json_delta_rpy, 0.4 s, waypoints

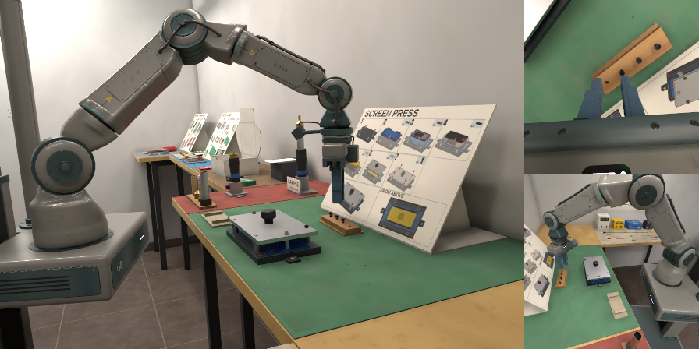R 636 24 80, 0 0 -100, 36 93 0, 22. Base. Camera 431 -882 283, 4 99 -16, 100 -5 -6

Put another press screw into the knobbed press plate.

{"arm": {"position": {"x": 11.1, "y": 13.0, "z": -29.8}, "rotation": {"roll": 0.0, "pitch": 0.1, "yaw": 29.7}}}
